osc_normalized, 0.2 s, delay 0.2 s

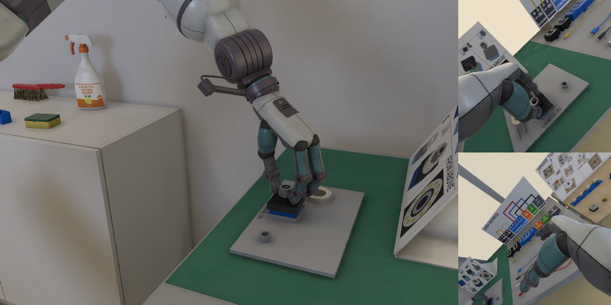R 700 -41 282, -9 93 -36, 93 -5 -36, 119, tips 21 -14 152, 30 130 154, 6 130 155. L 480 634 65, 0 1 -100, -99 -12 0, 28, tips 21 -34 153, 34 -82 154, 9 -82 154. Camera 943 123 406, -72 59 -37, 64 76 -4

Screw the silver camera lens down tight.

[0.000, 0.000, 0.000, 0.000, 0.000, 0.000, -1.00, 0.000, 0.000, 0.000, 0.000, 0.000, 0.000, 0.000, 0.000, 0.000, 0.000, 0.000, 0.003, 0.003, 0.001, 0.130, 0.52, 0.000, 0.000, 0.000, 0.000, 0.000, 0.000, 0.000, 0.000, 0.000]
